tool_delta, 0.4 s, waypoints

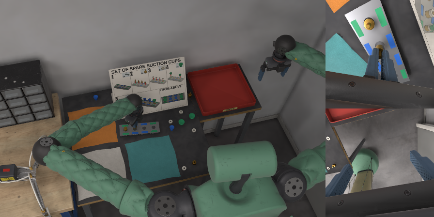R 570 1333 1117, 0 100 0, 96 0 26, 110. L -91 1685 1046, 0 100 0, 50 0 87, 7. Base. Camera 2602, 3 82 57, 100 -4 0

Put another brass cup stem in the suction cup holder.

R500500500500500500500 L500501508500500500493 B500500500
